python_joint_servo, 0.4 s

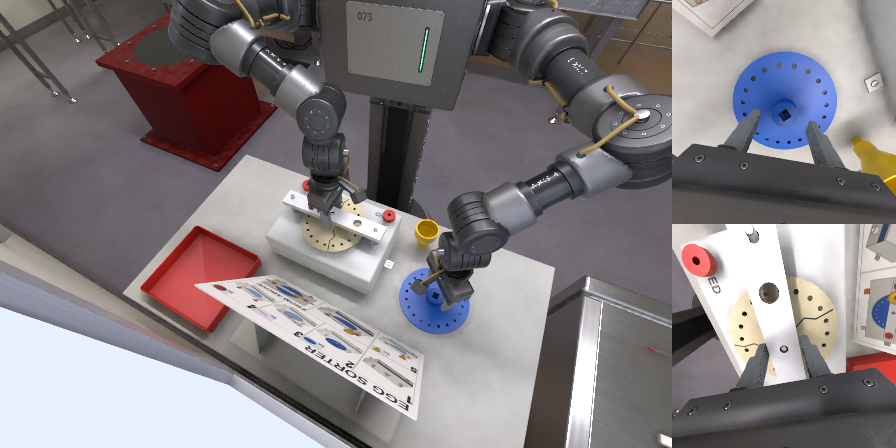R joints 111 1 -120 104 -57 14 -72, 468 -30 145, 0 0 -100, 99 -11 0, 44. L joints 98 30 -123 95 -61 4 101, 539 264 55, 0 0 -100, -80 -60 0, 64. Torso joints 755. Base. Camera 867 177 787, -49 -24 -84, -36 93 -6
right.servo_j([1.944, 0.012, -2.086, 1.813, -0.992, 0.246, -1.261])
right.gripper.move(0.044)
left.servo_j([1.712, 0.524, -2.145, 1.665, -1.058, 0.074, 1.768])
left.gripper.move(0.064)
torso.move(0.755)
base.move(0.000, 0.000, 0.000)

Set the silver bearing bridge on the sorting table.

right.servo_j([1.954, 0.015, -2.079, 1.814, -0.997, 0.258, -1.260])
right.gripper.move(0.032)
left.servo_j([1.712, 0.525, -2.145, 1.666, -1.058, 0.074, 1.768])
